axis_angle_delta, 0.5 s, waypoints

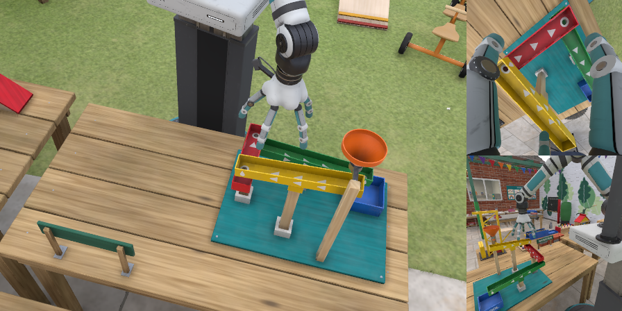R 394 436 382, 0 -2 -100, -24 97 -2, 158, tips 0 -90 147, 86 -28 147, 53 73 147, -53 73 147, -85 -28 147. Base. Camera 1148 638 1193, -58 -24 -78, -45 89 6

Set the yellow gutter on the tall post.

done
